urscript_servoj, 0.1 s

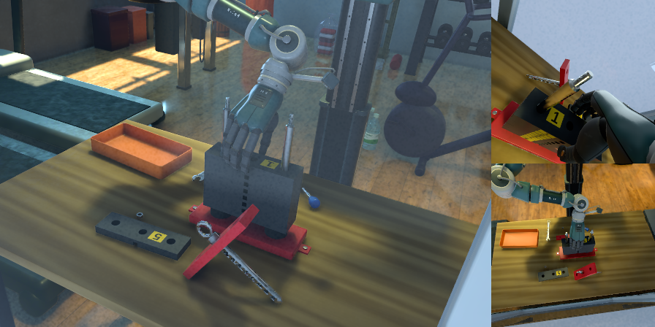R joints 69 34 -106 113 25 -81 97, 478 -51 976, -1 -9 -100, 100 -8 0, 66, tips 15 6 124, 21 88 125, 4 87 125, -12 88 122, -28 90 109. Torso joints 884. Base. Camera 1184 241 1395, -80 -35 -49, -44 90 7
servoj([1.2086, 0.5921, -1.8441, 1.9749, 0.4343, -1.4152, 1.6976])
rq_move(80)
set_thumb([0.015, 0.006, 0.124])
set_index([0.021, 0.088, 0.125])
set_middle([0.004, 0.087, 0.125])
set_ring([-0.012, 0.088, 0.122])
set_little([-0.028, 0.090, 0.109])
set_torso([0.884])
set_base([0.000, 0.000, 0.0000])

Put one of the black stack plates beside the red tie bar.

servoj([1.1934, 0.5886, -1.8480, 1.9594, 0.4169, -1.4025, 1.7019])
set_ring([-0.013, 0.088, 0.122])
set_little([-0.028, 0.091, 0.109])
